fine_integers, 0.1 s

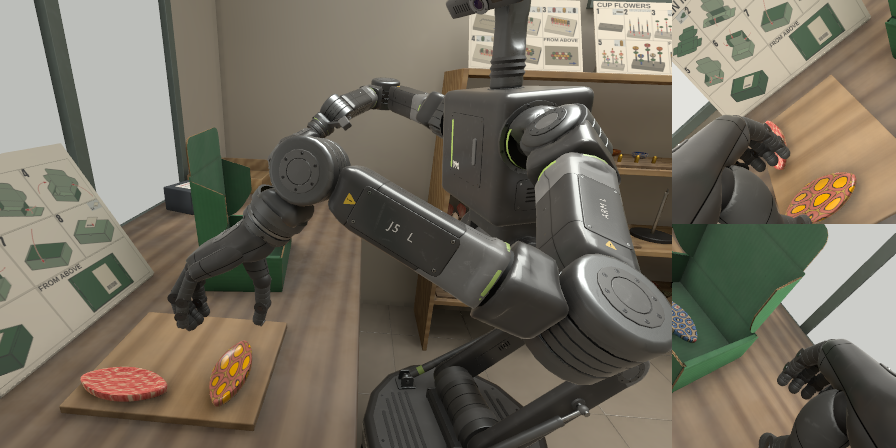R 478 -222 931, 20 8 -98, 92 34 21, 50, tips 14 15 125, 21 79 125, 4 80 125, -12 80 122, -27 82 109. L 541 350 889, 1 0 -100, -98 18 -1, 60, tips 15 -9 125, 21 -84 126, 4 -84 125, -13 -85 122, -28 -86 109. Base. Camera 454 761 1167, -10 -93 -35, -99 10 4
47754,-22201,93129,17227,24680,2683,4959,1448,1494,12457,2097,7928,12519,380,7978,12544,-1233,8000,12166,-2702,8198,10903,54122,35017,88917,-19996,24108,-53,5954,1517,-947,12456,2145,-8358,12562,380,-8444,12540,-1276,-8491,12165,-2765,-8644,10924,0,0,0

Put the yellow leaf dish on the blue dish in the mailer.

47765,-22167,93110,17231,24682,2683,4983,1461,1466,12458,2091,7860,12528,381,7964,12556,-1238,8047,12162,-2708,8179,10906,54157,35130,83856,-19607,24385,-84,5985,1524,-959,12453,2142,-8316,12563,383,-8422,12545,-1275,-8467,12167,-2755,-8641,10925,-2,3,4
